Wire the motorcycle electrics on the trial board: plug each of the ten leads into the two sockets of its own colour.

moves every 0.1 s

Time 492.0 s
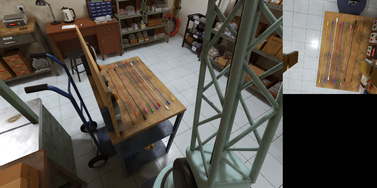C547 R529561440500600500411500454176e538452324

R500500500500500500460
R499497502499502500460
R498492504498505499460
R497494508495510498460
R495502511492514497460
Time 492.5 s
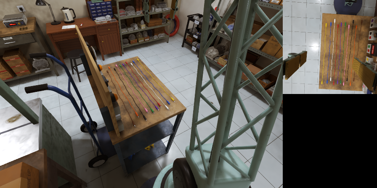C547 R528558441501600497408500461138e538453328

R495510514490517497460
R496513513490517497460
R497512510490517498460
R497512510490517498460
R498512510490518499460
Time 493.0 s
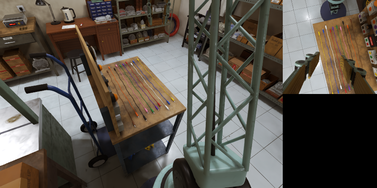C547 R526564448502598478400500494058e536464348

R498511509490518500460
R499511508490518501473
R499512508490518502500
R500512508490517502500
R500512508490517503500
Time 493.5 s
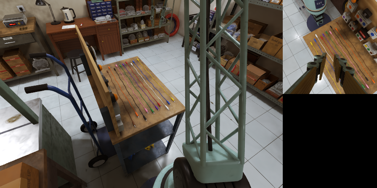C547 R525569452491592463403500525024e538477365

R499511508490518504500
R500511508491518504500
R501512507491518505500
R500512507491518506500
R502513507492518506500
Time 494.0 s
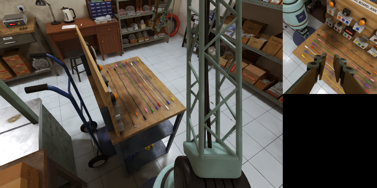C547 R525575456471584455416501554024e546487376

R501512507492518506500
R501512506493518507500
R502513507493518508500
R502513505494518508500
R501514506494518508500
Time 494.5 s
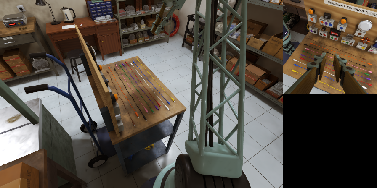C547 R526582459448574457437501578024e556493381

R500512505495516508500
R501512505497514507500
R501510504498511505500
R500509504499508503500
R500507504500504502500
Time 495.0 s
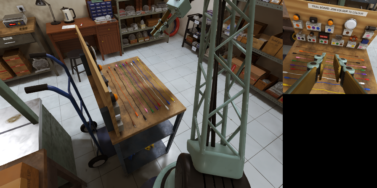C547 R526587462433566465454500589024e564494381

hold
hold
hold
R499501498
R496504490500499500500
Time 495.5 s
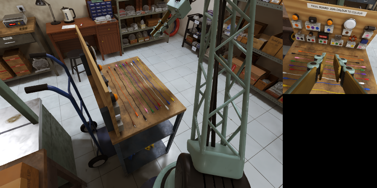C547 R526588461433565465454500589024e564494380

R493509480500496499500
R490520471500490499500
R487531466500484499500
R486537467500481499500
R488536468500480498500
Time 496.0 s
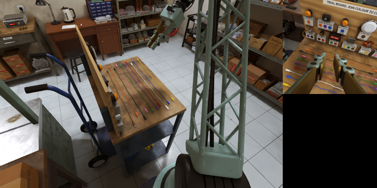C547 R520601446442566452436499577024e558493380

R489534470500479498500
R489533471500479498500
R488532473501479498500
R488531473501479498500
R489531474501479498500
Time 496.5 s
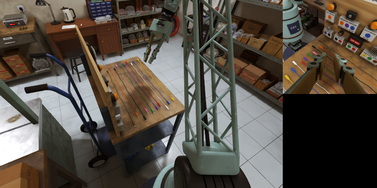C547 R514618431463567436413499549024e546497385

R489531474501479498500
R489530474501480499500
R488531474501480499500
R489532473501480499500
R488532473502480498500
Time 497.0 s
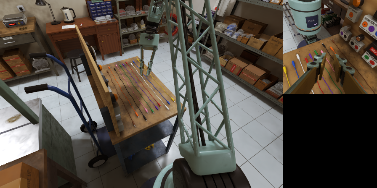C547 R508634417488568428401499516024e531501387

R488532471502480499500
R487534470502480499500
R488536470502480499500
R487536469502481500500
R488533471502483500500
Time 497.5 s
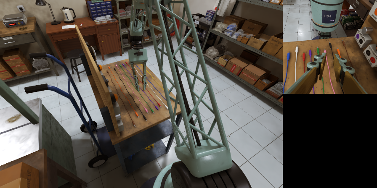C547 R503651403511569429401500484024e512504386

R491528475502487500500
R494521482502493500500
R496514488501497500500
R498507494
hold
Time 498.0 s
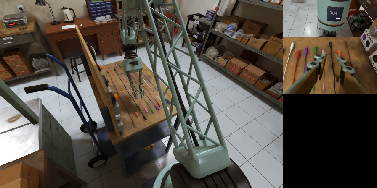C547 R499661394521570432404500471024e503506385

R500500500
hold
R500501498
R502503490497498499500
R505507480493495498500
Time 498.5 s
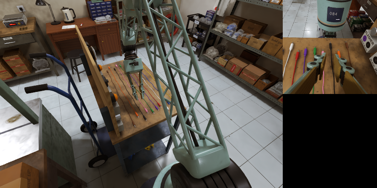C547 R500662391522569431405500469024e503507386

R506512473489492496500
R507514470487491495500
R507517468487490494500
R508519467488491495500
R508522469493494496500
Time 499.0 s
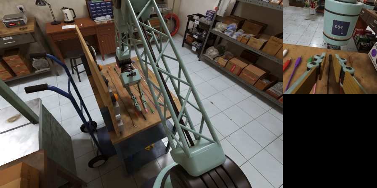C547 R503669377537552423410500456024e492520391

R508522473
R506518482
R504513491
R501508497
R500503499
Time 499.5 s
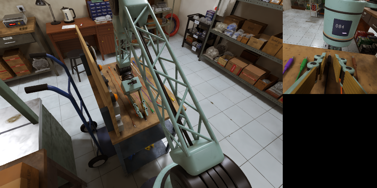C547 R506677368540550423411500454024e489526393

hold
hold
R500501500500500500476
hold
hold
hold
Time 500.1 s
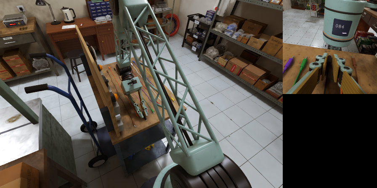C547 R506678368540549423411500454016e489526393

hold
hold
hold
hold
R502490502500503500500
R503478503500506500500
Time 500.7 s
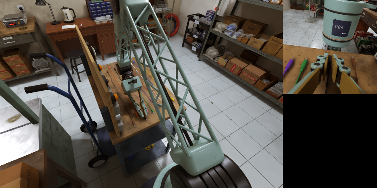C547 R506676368539549422411500455010e490525393

R506470504501512501500
R509468505500517501500
R513470508499520500500
R515472510498521500500
R515475511498520500500
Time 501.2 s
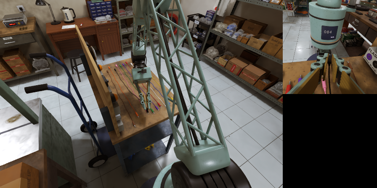C547 R512660372513551415401500485010e510512392

R514476512499520500500
R510477512499520500500
R506477512499520500500
R498481509499520500500
R490486505499520500500
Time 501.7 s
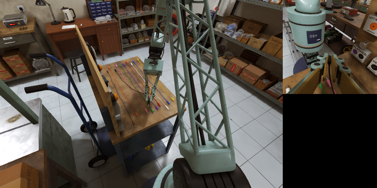C547 R514649378483551416402501520010e532505390

R484496499499520501500
R482505494500520501500
R482510490500521501500
R482512489500521500500
R483513489501521500500
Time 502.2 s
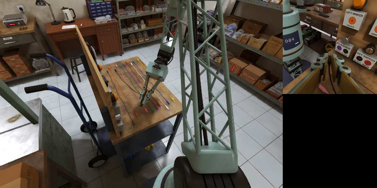C547 R505652374455549426415501553010e543502389

R482513488501521500500
R482513487501521500500
R481514486501521500500
R480515485501520500500
R479515485501519500500
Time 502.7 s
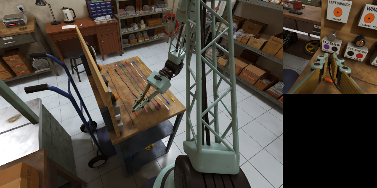C547 R495659367431549447439500579010e551502388

R480514486501517499500
R482513487501514499500
R485511489500509499500
R488509492500505500500
R492505495
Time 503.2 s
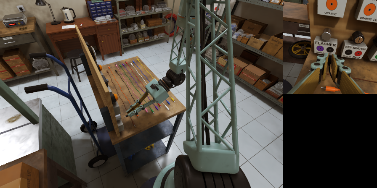C547 R487665362423550461455500589010e552504390

hold
R500500499
hold
R500500499
R497500497500501500500
R494501495500503500500
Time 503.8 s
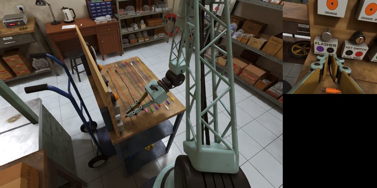C547 R486665361423550461455500589010e551505391

R492501494
R492500496
R493499496
R494500497
R495500497
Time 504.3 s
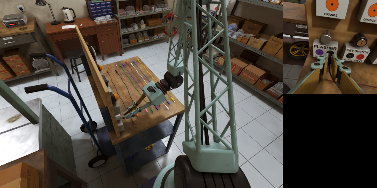C547 R483665359422550463457500590010e549505391

R495500498
R496500498
R496500498
hold
hold
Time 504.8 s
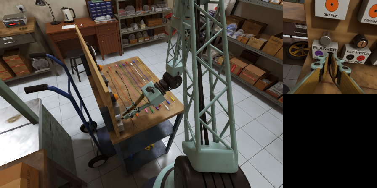C547 R481665358422550463457500590010e547505391

hold
hold
R495500497
R492501496
R490501494499500501500
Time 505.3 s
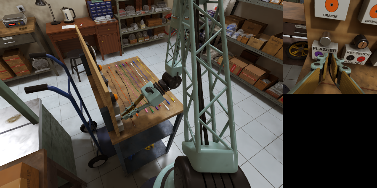C547 R480665358422551463457500590010e546505391

R488501493
R488501494499500502500
hold
hold
R495500497499500502500
R498500498
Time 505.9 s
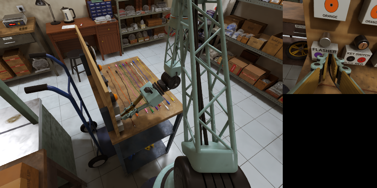C547 R479665357422551463457500590010e544504390

R500500499
R501500500500500501500
hold
hold
R501500500499499500513
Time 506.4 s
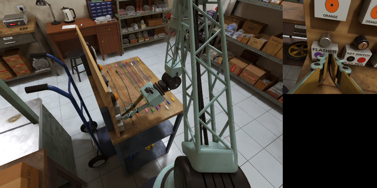C547 R479665357422550463457500590010e546505391

hold
hold
hold
R501499501
R509494505501501500500
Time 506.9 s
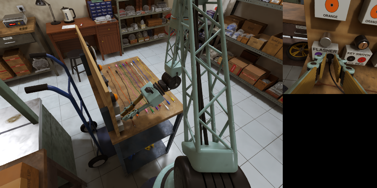C547 R480665357422550462457500590024e546505391

R518487511501502499500
R526479520501506499500
R526475529500510498500
R518476539500514497500
R506481547501516496500
